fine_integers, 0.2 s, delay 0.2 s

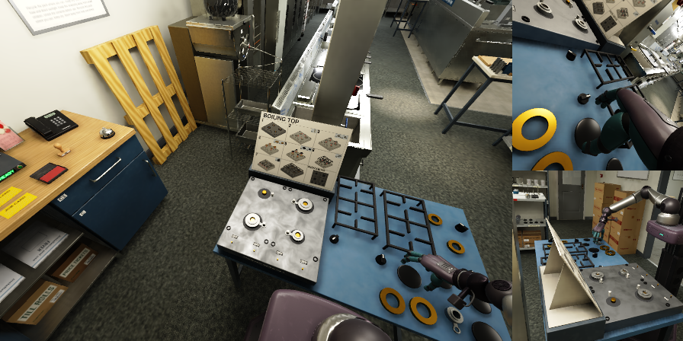R 402 -297 101, 1 0 -100, 78 63 1, 80, tips 14 -1 125, 24 94 126, 6 94 125, -10 40 66, -21 39 59. Base. Camera 14 179 886, 62 23 -75, 35 -94 0
40160,-29702,10056,13546,28262,83,7991,1447,-62,12463,2382,9418,12564,607,9441,12544,-1003,3984,6608,-2142,3878,5949,0,0,0

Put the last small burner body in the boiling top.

36061,-40388,8850,13301,28434,58,8011,1453,-53,12465,2380,9436,12562,600,9494,12538,-1009,4050,6529,-2117,3881,5952,-4,1,0
